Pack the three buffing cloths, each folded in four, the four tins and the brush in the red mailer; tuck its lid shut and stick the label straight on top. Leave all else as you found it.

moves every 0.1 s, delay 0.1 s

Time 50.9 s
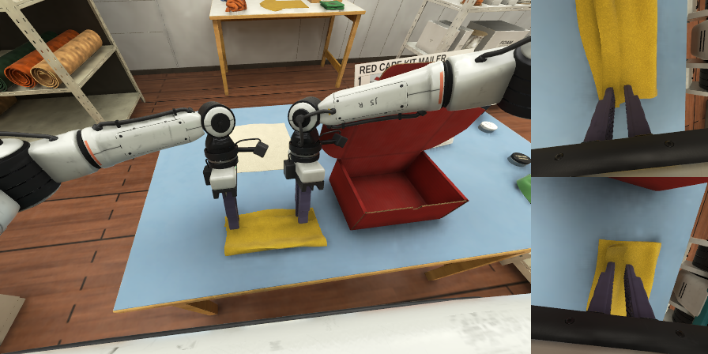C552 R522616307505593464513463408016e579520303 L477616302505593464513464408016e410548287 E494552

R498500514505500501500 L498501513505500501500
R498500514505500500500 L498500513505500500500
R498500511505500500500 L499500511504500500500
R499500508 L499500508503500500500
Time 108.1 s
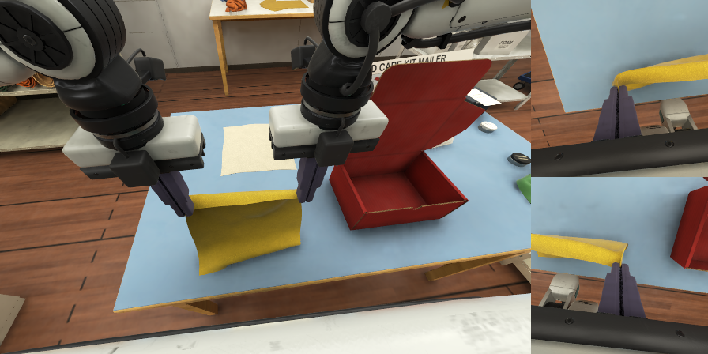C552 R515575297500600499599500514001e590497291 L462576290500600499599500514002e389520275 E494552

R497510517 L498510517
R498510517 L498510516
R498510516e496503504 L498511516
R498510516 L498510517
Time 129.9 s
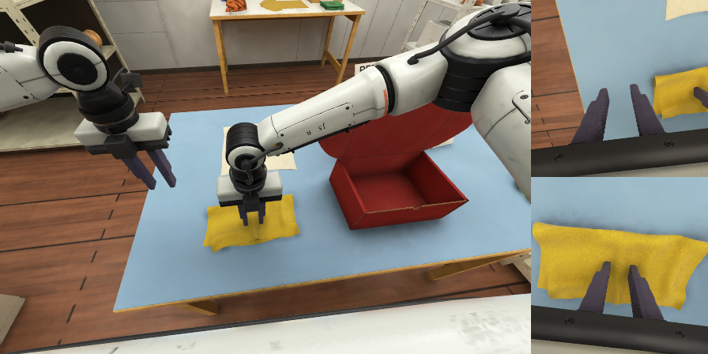C552 R490619305500600500599500514030e558520306 L437591314500600500599500514035e379528266 E494552

hold
R501501500499500500506
hold
hold
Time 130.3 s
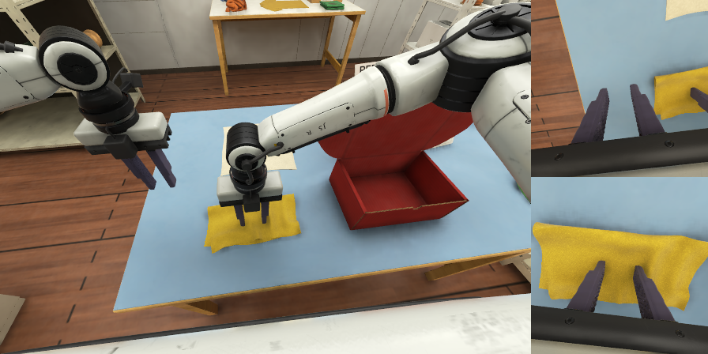C552 R490619305499600500599501514045e559521306 L437591314500600500599500514035e379528266 E494552

hold
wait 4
R502491500e500489498
R504481500500500499503e503484497
R506481501e509489498
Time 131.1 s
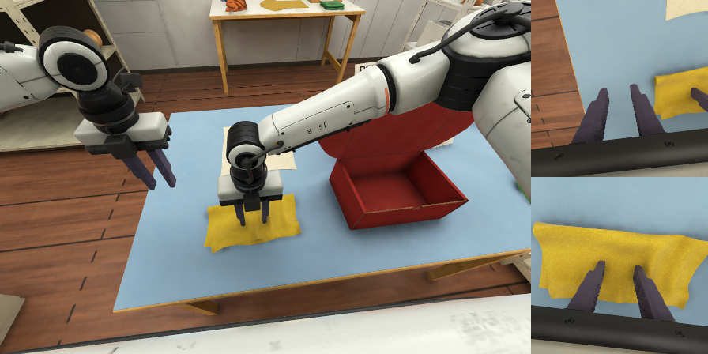C552 R490616304500600500599500514046e559517305 L437591314500600500599500514035e379528266 E494552

R510488501500500500504
R516494503
R522498505500500500503
R527501506
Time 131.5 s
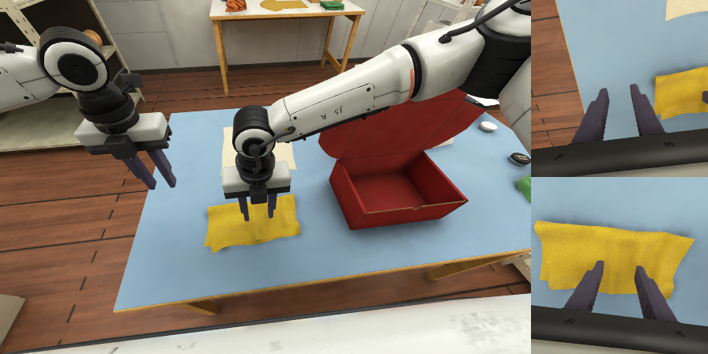C552 R496612305500600500599500514053e567515304 L437591314500600500599500514035e379528266 E494552

R530501507500500500503
R529501507
R527501506
R520501505
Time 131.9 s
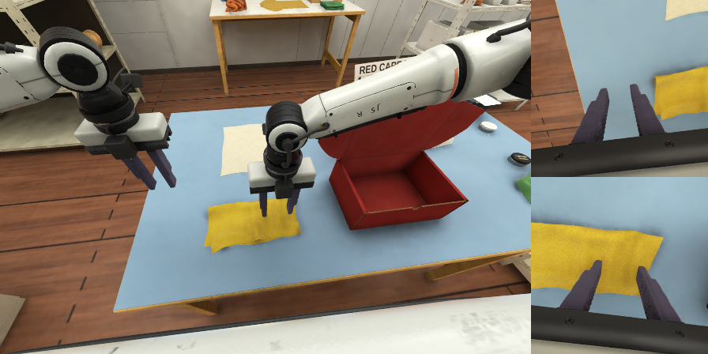C552 R508612308499600500599501514055e579515302 L437591314500600500599500514035e379528266 E494552

R513500504
R507500501
R503500500500500499503
hold
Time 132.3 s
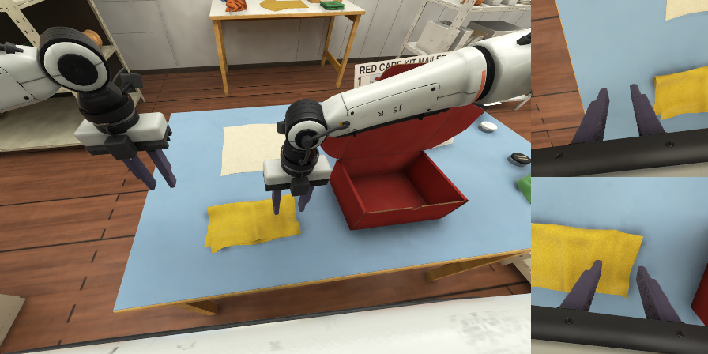C552 R513612310500600500599500514055e582515301 L437591314500600500599500514035e379528266 E494552

R499500500500500500500
Re498497500
hold
hold
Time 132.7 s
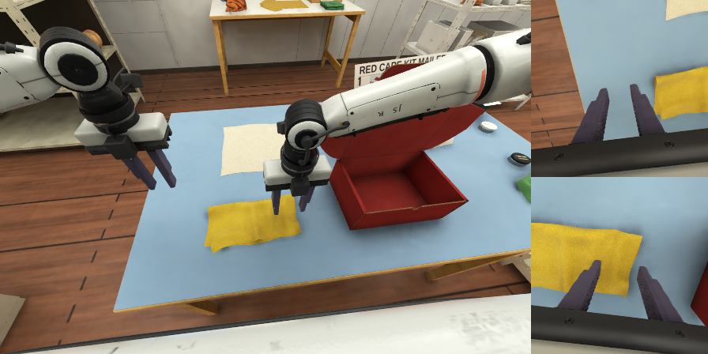C552 R513612310500600500599500514058e582515301 L437591314500600500599500514035e379528266 E494552

hold
R500508498500500502500
R500515497499500504500
R500515497
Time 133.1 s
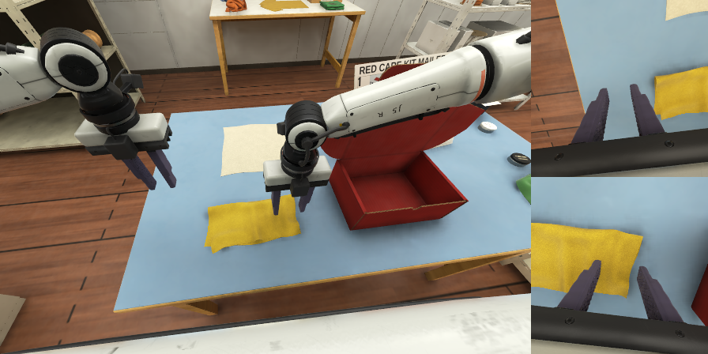C552 R513615309498600500599502514058e583517301 L437591314500600500599500514035e379528266 E494552

R500511499
R500508500
R500506500
R500505500
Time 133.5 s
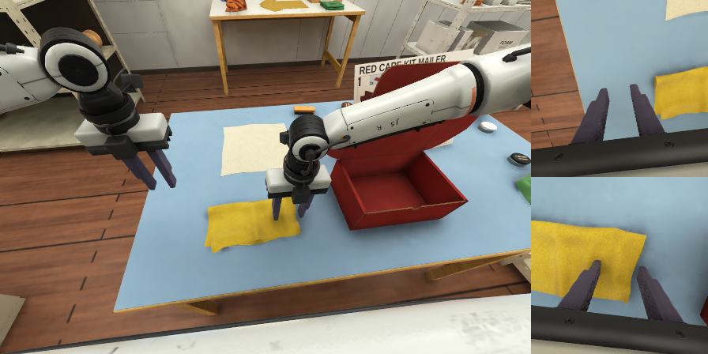C552 R513619309496600499599504514058e583519302 L437591314500600500599500514035e379528266 E494552

R500504500
hold
R500504500500500500495
hold
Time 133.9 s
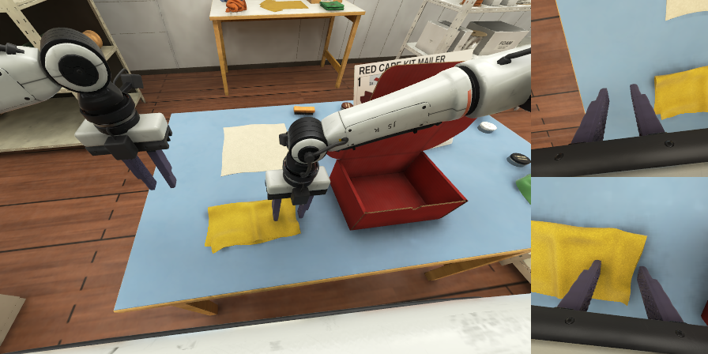C552 R513620309497600500599503514059e582519302 L437591314500600500599500514035e379528267 E494552

hold
hold
R499504500
hold
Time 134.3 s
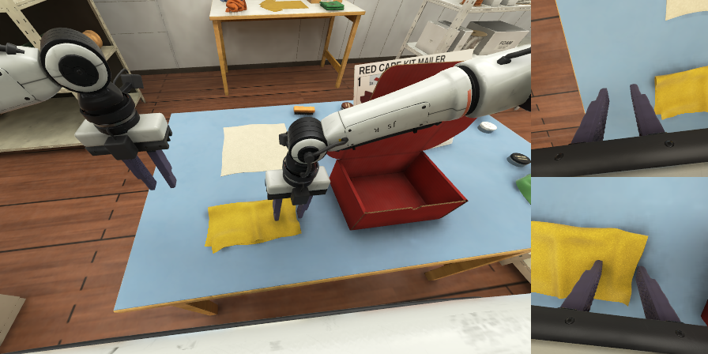C552 R513620309497600500599503514054e582519302 L437591314500600500599500514035e379528267 E494552

R499504500500500501496
hold
R498504500500500500495
R497504499
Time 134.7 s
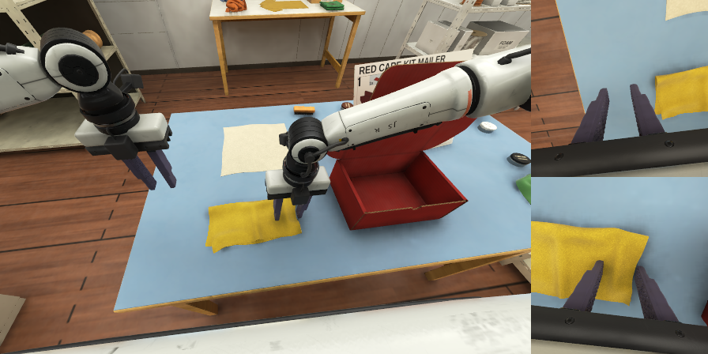C552 R513620309497600500599503514046e582519302 L437591314500600500599500514035e379528267 E494552

R496504499500500501496
R497504499
R497504499499500500496
R496504499
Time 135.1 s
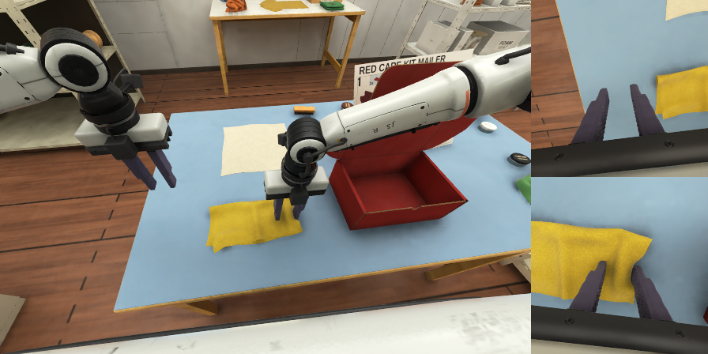C552 R512620309496600500599504514038e582520302 L437591314500600500599500514035e379528267 E494552

R497504499500500500496
R497504499
R498504499500500500496
R498504499
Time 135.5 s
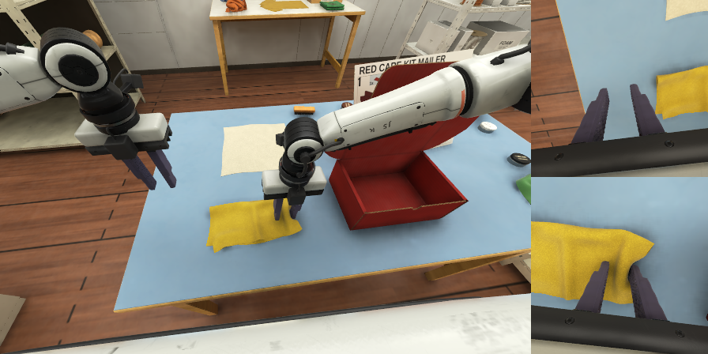C552 R510620309496600500599504514030e581520303 L437591314500600500599500514035e379528267 E494552

R498504499500500499497
hold
R498504499500500500496
R497504499
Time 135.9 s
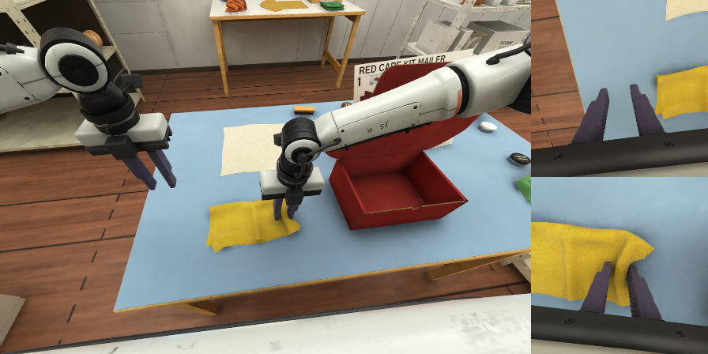C552 R510619309496600500599504514023e580520303 L437591314500600500599500514035e379528267 E494552

R498504499499500499496
R498504499
R498504499500500500495
R497504499
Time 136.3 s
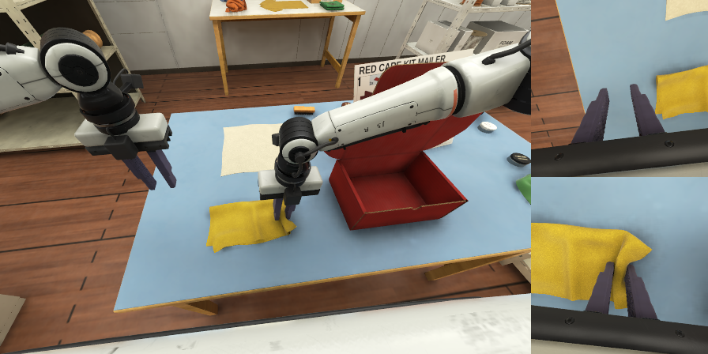C552 R509619309496600500599504514015e579520303 L437591314500600500599500514035e379528267 E494552

R497504498500500500492
R497504498499500500493
R497503499
R496503499500500500495
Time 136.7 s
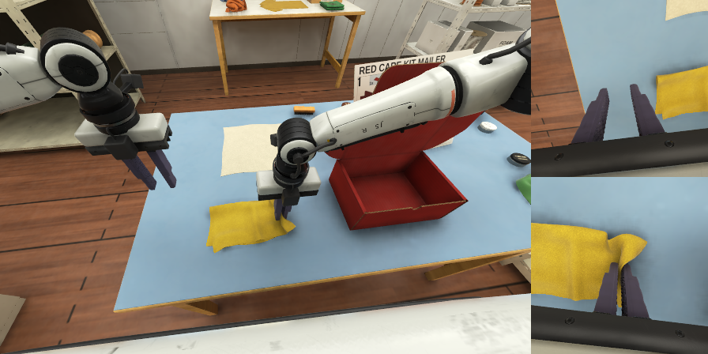C552 R508619308496600499599504514007e578520303 L437591314500600500599500514035e379528267 E494552

R496502499
hold
R498502499
hold
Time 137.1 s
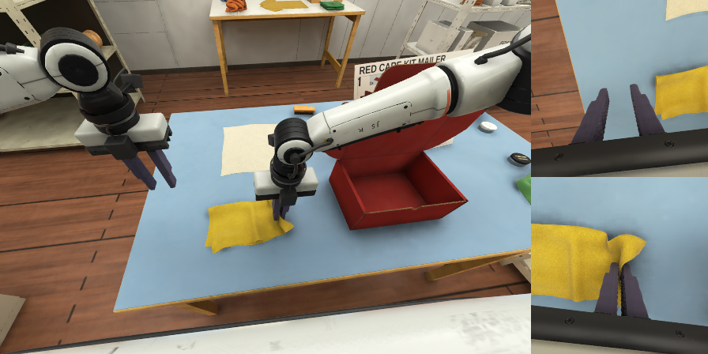C552 R507619308496600500599504514003e577520304 L437591314500600500599500514035e379528266 E494552

hold
hold
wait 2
R497490499500500499500
R494479498500500498500
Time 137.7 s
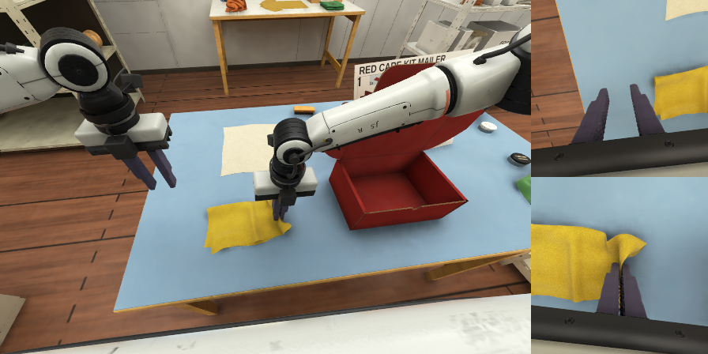C552 R506618308497600500599503514003e576519303 L437591314500600500599500514035e379528266 E494552

R492469499500500497500e490480498
R491464499e490479497
R490464499e492480496
R490467499500500499500
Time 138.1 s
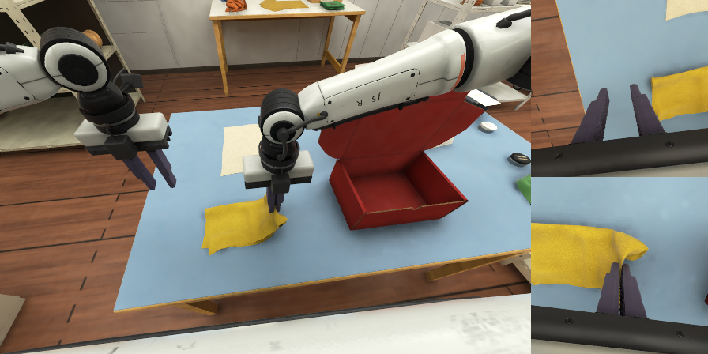C552 R502603307499600500599501514003e573511302 L437591314500600500599500514035e379528266 E494552

R489468499
R489468500
R491468501
R493468501
